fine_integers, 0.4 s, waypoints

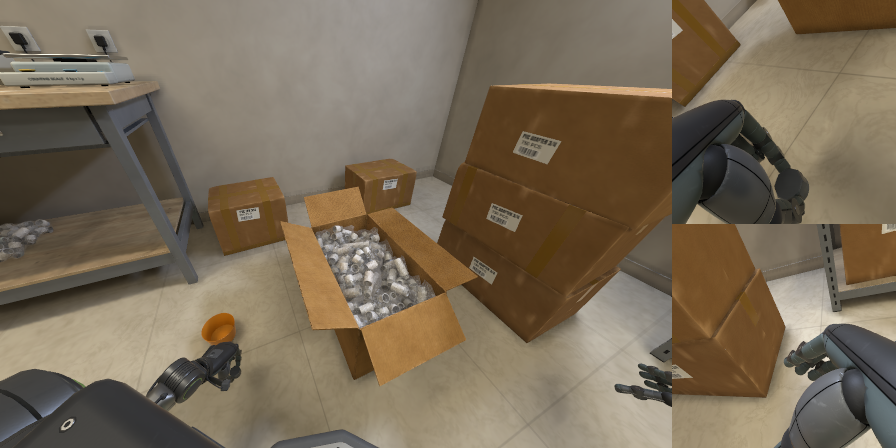R 626 -567 323, 51 59 -63, 67 -73 -15, 114, tips 18 -13 147, 25 124 148, 5 125 149, -15 125 145, -33 123 122. L 324 486 102, 0 -2 -100, -96 -27 1, 16, tips 18 -32 147, 18 -78 149, 8 -53 74, -12 -51 67, -26 -49 60. Camera 133 32 954, 76 31 -57, 37 -93 0
62570,-56717,32297,-23580,-8174,-10323,11420,1774,-1264,14699,2510,12407,14843,469,12464,14914,-1494,12507,14473,-3344,12294,12239,32364,48606,10180,24948,-18819,141,1556,1807,-3247,14745,1839,-7846,14913,789,-5318,7416,-1226,-5062,6725,-2599,-4940,6045

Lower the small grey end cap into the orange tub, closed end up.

62580,-56694,32334,-23587,-8182,-10330,11420,1774,-1264,14699,2510,12407,14843,469,12464,14914,-1494,12507,14473,-3344,12294,12240,41296,62126,12947,26326,-17167,-51,0,1921,-4589,14426,2005,-6432,14460,788,-5310,7470,-1247,-5093,6722,-2528,-4896,6067
